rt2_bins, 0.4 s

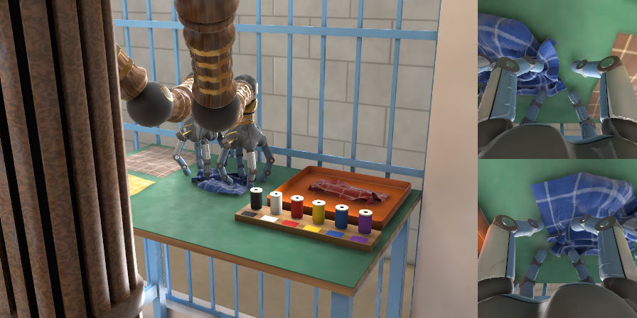R 711 74 0, 0 0 -100, 70 72 0, 80, tips 0 -50 179, 50 0 179, 0 50 179, -50 0 179. L 711 235 0, 1 0 -100, -72 70 -1, 81, tips 0 50 179, 50 0 179, 0 -50 179, -50 0 179. Base. Camera -643 -750 618, 80 50 -33, 52 -85 -2

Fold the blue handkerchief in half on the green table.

0 128 127 142 129 120 128 150 128 128 128 128 128 128 128 128 128 128 128 128 128 127 142 128 120 128 150 128 128 128 128 128 128 128 128 128 128 128 128 128 128 128
